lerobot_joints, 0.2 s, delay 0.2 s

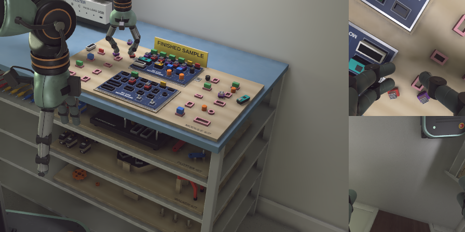R joints -24 88 132 72 -74 -46, 327 -369 1069, 0 0 -100, 0 100 0, 126, tips 0 -75 146, 12 74 147, -12 74 147. L joints -33 50 104 44 -65 18, 268 451 857, 3 1 -100, -99 -11 -3, 30, tips 0 24 145, 12 -23 146, -12 -23 146. Torso joints 877. Base. Camera 586 -1018 1584, -7 83 -55, 99 13 6
{"right_j1.pos": -24.4, "right_j2.pos": 87.6, "right_j3.pos": 132.0, "right_j4.pos": 71.6, "right_j5.pos": -73.6, "right_j6.pos": -45.9, "right_grip.pos": 100, "right_thumb_x.pos": 0.0, "right_thumb_y.pos": -74.9, "right_thumb_z.pos": 145.6, "right_index_x.pos": 11.5, "right_index_y.pos": 73.6, "right_index_z.pos": 146.7, "right_middle_x.pos": -11.5, "right_middle_y.pos": 73.6, "right_middle_z.pos": 146.7, "left_j1.pos": -33.3, "left_j2.pos": 50.4, "left_j3.pos": 103.7, "left_j4.pos": 44.0, "left_j5.pos": -64.6, "left_j6.pos": 18.2, "left_grip.pos": 24, "left_thumb_x.pos": 0.0, "left_thumb_y.pos": 24.2, "left_thumb_z.pos": 145.5, "left_index_x.pos": 11.5, "left_index_y.pos": -22.6, "left_index_z.pos": 146.4, "left_middle_x.pos": -11.5, "left_middle_y.pos": -23.1, "left_middle_z.pos": 146.4, "t1.pos": 877.2, "forward.pos": 0.0, "left.pos": 0.0, "turn_left.pos": 0.0}

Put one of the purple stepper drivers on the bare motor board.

{"right_j1.pos": -24.3, "right_j2.pos": 87.3, "right_j3.pos": 132.0, "right_j4.pos": 71.5, "right_j5.pos": -73.9, "right_j6.pos": -46.0, "right_grip.pos": 100, "right_thumb_x.pos": 0.0, "right_thumb_y.pos": -74.9, "right_thumb_z.pos": 145.6, "right_index_x.pos": 11.5, "right_index_y.pos": 73.6, "right_index_z.pos": 146.8, "right_middle_x.pos": -11.5, "right_middle_y.pos": 73.6, "right_middle_z.pos": 146.8, "left_j1.pos": -41.4, "left_j2.pos": 60.6, "left_j3.pos": 96.5, "left_j4.pos": 56.0, "left_j5.pos": -52.0, "left_j6.pos": 47.2, "left_grip.pos": 24, "left_thumb_x.pos": 0.0, "left_thumb_y.pos": 24.0, "left_thumb_z.pos": 145.4, "left_index_x.pos": 11.5, "left_index_y.pos": -21.8, "left_index_z.pos": 146.3, "left_middle_x.pos": -11.5, "left_middle_y.pos": -23.2, "left_middle_z.pos": 146.3, "t1.pos": 877.1, "forward.pos": -0.1, "left.pos": 0.0, "turn_left.pos": 0.0}
